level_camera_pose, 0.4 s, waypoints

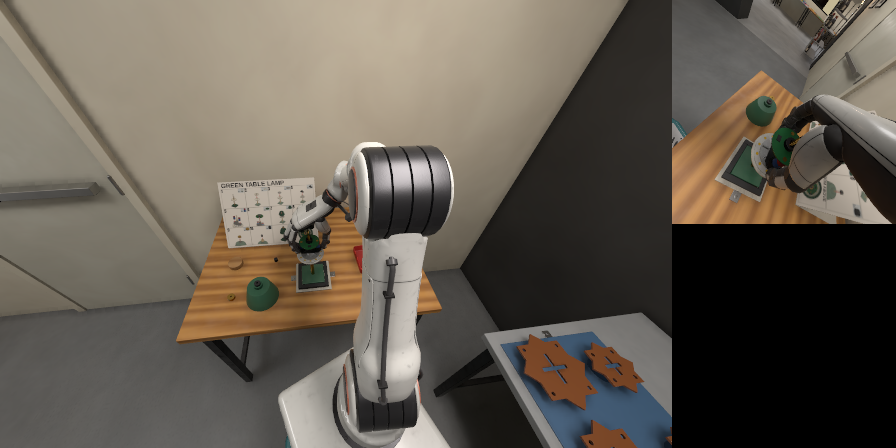R -92 604 536, -1 100 0, -99 -1 -13, 72, tips 22 20 177, 34 113 178, 9 114 178, -15 61 79, -31 60 72. Camera 797, 0 68 73, 100 0 0
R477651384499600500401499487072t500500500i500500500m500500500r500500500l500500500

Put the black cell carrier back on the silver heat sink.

R477652384499600501401499487070t500499500i500501500m500501500l501499501
